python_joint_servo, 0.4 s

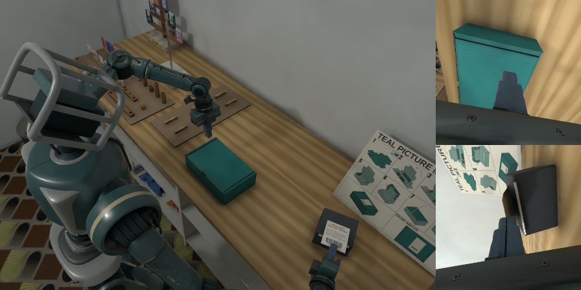R joints 15 35 36 64 94 -68 -168, 532 -549 953, 91 38 -17, -16 -7 -99, 0. L joints 102 22 -108 81 109 -70 -37, 522 61 996, 0 -18 -98, 100 -2 0, 0. Torso joints 428. Base. Camera -51 -691 1941, 43 53 -73, 77 -64 0
right.servo_j([0.264, 0.612, 0.624, 1.108, 1.638, -1.191, -2.934])
right.gripper.move(0.000)
left.servo_j([1.773, 0.389, -1.888, 1.408, 1.907, -1.226, -0.653])
left.gripper.move(0.000)
torso.move(0.428)
base.move(0.000, 0.000, 0.000)

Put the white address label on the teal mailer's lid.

right.servo_j([0.207, 0.643, 0.649, 1.356, 1.596, -1.173, -2.689])
